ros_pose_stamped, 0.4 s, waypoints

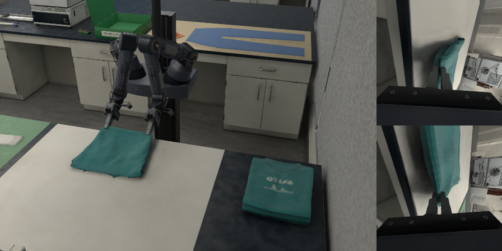R 512 -115 48, 87 0 -50, 50 0 87, 7. L 513 120 47, 87 0 -50, 50 0 87, 6. Base. Camera 2052 734 1128, -82 -21 -53, -25 97 0
right_pose: {position: {x: 0.5123, y: -0.1150, z: 0.0478}, orientation: {x: 0.614, y: 0.610, z: 0.354, w: 0.355}}
right_gripper: {position: 0.0066}
left_pose: {position: {x: 0.5132, y: 0.1203, z: 0.0469}, orientation: {x: 0.613, y: 0.612, z: 0.352, w: 0.355}}
left_gripper: {position: 0.0056}
base: {forward: 0.0000, left: 0.0000, turn_left: 0.000}

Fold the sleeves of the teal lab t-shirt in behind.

right_pose: {position: {x: 0.4869, y: -0.1144, z: 0.0309}, orientation: {x: 0.614, y: 0.610, z: 0.354, w: 0.355}}
right_gripper: {position: 0.0042}
left_pose: {position: {x: 0.4883, y: 0.1202, z: 0.0309}, orientation: {x: 0.613, y: 0.611, z: 0.352, w: 0.355}}
left_gripper: {position: 0.0043}
base: {forward: -0.0001, left: 0.0000, turn_left: 0.000}
